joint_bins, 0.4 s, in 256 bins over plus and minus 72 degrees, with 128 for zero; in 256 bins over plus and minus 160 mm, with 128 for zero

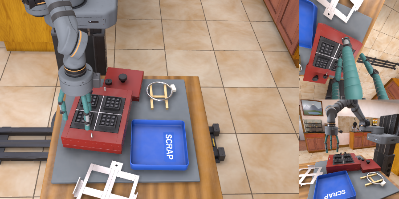R joints 34 -59 44 81 -19 61 -51, 603 89 1005, 6 -2 -100, 87 -49 6, 84. Torso joints 846. Base. Camera 1354 245 1895, -68 6 -73, 4 100 5

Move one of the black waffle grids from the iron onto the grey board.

135 118 126 134 132 126 102 168 128 128 128 128
